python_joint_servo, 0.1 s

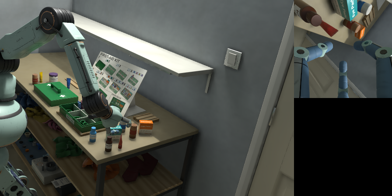R joints 69 44 97 70 61 -131, 347 -438 136, 72 24 -65, 66 8 75, 47, tips 0 -31 146, 28 16 147, -27 16 147. Torso joints 286. Base. Camera -406 -1406 779, 63 68 -38, 77 -63 14
arm.servo_j([1.201, 0.776, 1.698, 1.229, 1.070, -2.283])
arm.gripper.move(0.047)
arm.move_thumb(0.000, -0.031, 0.146)
arm.move_index(0.028, 0.016, 0.147)
arm.move_middle(-0.027, 0.016, 0.147)
torso.move(0.286)
base.move(0.000, 0.000, 0.000)

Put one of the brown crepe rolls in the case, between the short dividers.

arm.servo_j([1.130, 0.685, 1.816, 1.101, 1.045, -2.252])
arm.gripper.move(0.048)
arm.move_thumb(0.000, -0.032, 0.146)
arm.move_middle(-0.028, 0.016, 0.147)
